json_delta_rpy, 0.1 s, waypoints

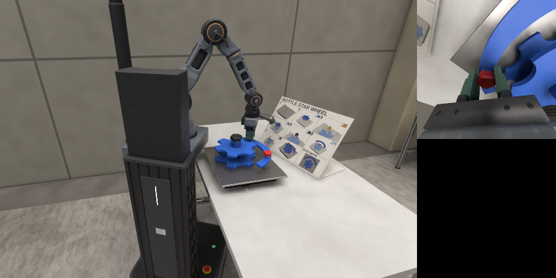R 193 -317 128, 0 0 -100, -100 5 0, 30. Base. Camera -885 -393 607, 87 24 -42, 26 -97 0

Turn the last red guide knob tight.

{"arm": {"position": {"x": 0.4, "y": 0.4, "z": -0.9}, "rotation": {"roll": 0.0, "pitch": 0.0, "yaw": -8.5}, "grip": 0.21}, "base": {"forward": 1.0, "left": 0.0, "turn_left": 0.1}}
